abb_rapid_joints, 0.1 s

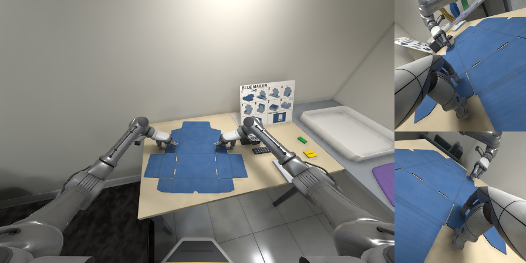R joints 36 33 -29 82 87 -75 -63, 636 -162 8, 0 17 -98, 0 98 17, 23, tips 15 23 122, 17 78 124, 7 47 80, -11 43 72. L joints 33 31 -23 82 82 -80 -64, 636 176 8, 0 -17 -99, 0 99 -17, 25, tips 15 -21 122, 17 -77 123, 7 -47 80, -11 -43 71. Torso joints 764. Base. Head 0 45. Camera 137 0 665, 70 0 -71, 0 -100 0
T_ROB_R: MoveAbsJ [35.6,33.0,-29.2,81.7,86.6,-75.0,-62.9], vmax, fine, tool0;
T_ROB_R: g_MoveTo 23.4;
T_ROB_R: Set_thumb [15.1,22.8,122.3];
T_ROB_R: Set_index [17.1,77.7,123.9];
T_ROB_R: Set_middle [6.6,47.0,79.9];
T_ROB_R: Set_ring [-10.7,43.5,71.8];
T_ROB_L: MoveAbsJ [33.5,30.6,-23.1,81.9,82.4,-79.7,-63.9], vmax, fine, tool0;
T_ROB_L: g_MoveTo 24.6;
T_ROB_L: Set_thumb [14.9,-21.4,122.4];
T_ROB_L: Set_index [17.1,-77.2,123.4];
T_ROB_L: Set_middle [6.6,-47.1,80.3];
T_ROB_L: Set_ring [-10.6,-43.5,71.4];
Set_torso [764.1];
Set_base [0.0,0.0,0.0];
Set_head [0.0,45.0];

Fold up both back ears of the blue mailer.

T_ROB_R: MoveAbsJ [35.7,32.8,-29.2,81.5,86.6,-74.9,-63.1], vmax, fine, tool0;
T_ROB_R: g_MoveTo 21.1;
T_ROB_R: Set_thumb [15.1,25.4,122.1];
T_ROB_R: Set_index [16.3,77.8,123.9];
T_ROB_R: Set_middle [6.7,47.0,80.5];
T_ROB_R: Set_ring [-10.7,44.2,71.3];
T_ROB_L: MoveAbsJ [33.4,30.3,-23.1,81.4,82.7,-79.5,-64.4], vmax, fine, tool0;
T_ROB_L: g_MoveTo 9.1;
T_ROB_L: Set_thumb [16.9,-30.5,121.3];
T_ROB_L: Set_index [17.0,-77.9,123.5];
T_ROB_L: Set_middle [6.6,-47.0,79.5];
T_ROB_L: Set_ring [-10.6,-43.5,71.5];
Set_base [0.1,0.1,0.0];
